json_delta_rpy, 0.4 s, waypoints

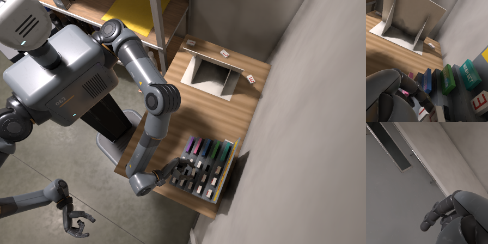R 421 -368 116, 87 44 -21, 47 -87 14, 23, tips 16 19 123, 26 74 125, 6 44 75, -13 40 67. L 574 89 174, 78 42 -47, 56 -80 21, 13, tips 16 -26 123, 25 -67 125, 6 -45 63, -14 -43 57. Base. Camera 614 0 1145, -21 22 -95, 72 69 0

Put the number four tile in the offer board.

{"right": {"position": {"x": 0.0, "y": -0.1, "z": -1.4}, "rotation": {"roll": -0.3, "pitch": 0.3, "yaw": -0.6}, "thumb": {"thumb_x": -0.5, "thumb_y": 0.2, "thumb_z": 0.0}, "index": {"index_x": -0.5, "index_y": 0.1, "index_z": 0.0}, "middle": {"middle_x": 0.0, "middle_y": 0.3, "middle_z": -0.2}, "ring": {"ring_x": -0.2, "ring_y": 0.1, "ring_z": -0.9}}, "left": {"position": {"x": 9.9, "y": 1.2, "z": -24.0}, "rotation": {"roll": -0.8, "pitch": 3.6, "yaw": -7.3}, "grip": 0.00, "thumb": {"thumb_x": 2.4, "thumb_y": -7.2, "thumb_z": -1.2}, "index": {"index_x": 0.0, "index_y": 7.4, "index_z": -1.2}, "middle": {"middle_x": 0.0, "middle_y": 0.0, "middle_z": -0.1}, "ring": {"ring_x": 0.1, "ring_y": 0.0, "ring_z": -0.1}}, "base": {"forward": 0.1, "left": 0.0, "turn_left": 0.0}}
